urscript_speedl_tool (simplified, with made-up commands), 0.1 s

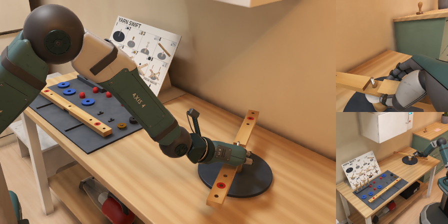R 192 566 756, 30 65 70, 92 0 -39, 30, tips 15 25 124, 23 70 125, 7 70 125. Base. Camera 655, 1 49 87, 100 -1 0

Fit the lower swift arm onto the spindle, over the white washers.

speedl(in_tool([0.000, 0.000, 0.000, 0.00, 0.00, 0.00]), a=5)
rq_move(214)
set_thumb([0.000, 0.000, 0.000])
set_index([0.000, 0.000, 0.000])
set_middle([0.000, 0.000, 0.000])
set_base([0.000, 0.000, 0.00])
